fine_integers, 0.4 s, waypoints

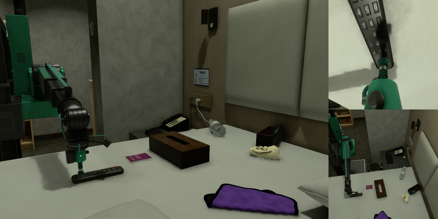R 79 -745 641, 0 0 -100, 0 -100 0, 0. Camera -47 -1568 1007, 47 87 -18, 88 -48 -1
7873,-74472,64052,-31406,6,-1,0

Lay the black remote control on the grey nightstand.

7861,-74478,69100,-31415,7,0,0
